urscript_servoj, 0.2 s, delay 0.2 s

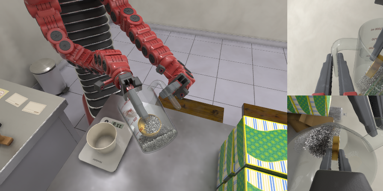R joints -4 17 -18 19 -48 -15 -77, 846 17 310, 100 1 -5, 5 0 100, 13. L joints 14 25 -3 2 131 -23 6, 847 81 377, 52 -62 58, -7 -71 -70, 9. Torso joints 545. Camera 1099 -82 695, -62 25 -74, 41 91 -4
servoj([-0.0720, 0.3042, -0.3176, 0.3400, -0.8291, -0.2699, -1.3388]) # right
rq_move(214) # right
servoj([0.2484, 0.4373, -0.0522, 0.0349, 2.2836, -0.4027, 0.0969]) # left
rq_move(225) # left
set_torso([0.545])

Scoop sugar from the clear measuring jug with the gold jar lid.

servoj([-0.0830, 0.2939, -0.3256, 0.3538, -0.8338, -0.2717, -1.3687]) # right
rq_move(255) # right
servoj([0.2470, 0.4372, -0.0524, 0.0345, 2.2904, -0.4036, 0.0927]) # left
rq_move(255) # left
